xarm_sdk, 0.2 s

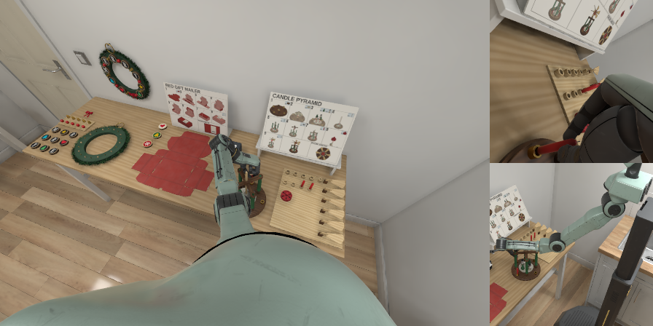R 626 150 101, -25 -23 -94, 49 -87 8, 0, tips 19 43 148, 22 68 150, 8 54 76, -13 52 68. Base. Camera 100 22 936, 57 18 -80, 30 -95 0
arm.set_servo_cartesian([625.8, 150.5, 101.4, 175.3, 19.4, 28.0])
arm.set_gripper_position(0)
arm.move_thumb(19.1, 43.3, 148.0)
arm.move_index(21.6, 68.4, 149.8)
arm.move_middle(8.0, 54.4, 76.1)
arm.move_ring(-13.3, 52.2, 67.7)
base.move(0.0, 0.0, 0.0)

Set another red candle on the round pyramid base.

arm.set_servo_cartesian([625.4, 150.5, 98.8, 175.3, 19.4, 28.0])
arm.move_thumb(21.5, 56.8, 144.0)
arm.move_index(24.4, 55.5, 145.5)
arm.move_middle(8.0, 54.0, 76.2)
